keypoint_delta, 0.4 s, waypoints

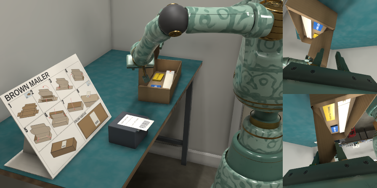R 83 521 1669, -21 57 -79, 97 1 -26, 34. L -8 518 1348, -6 58 81, -100 0 -7, 38. Base. Camera 688, 0 43 90, 100 -1 0

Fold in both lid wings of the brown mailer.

R501499498501502501493503503 L488501531566498512542498484 B500500500
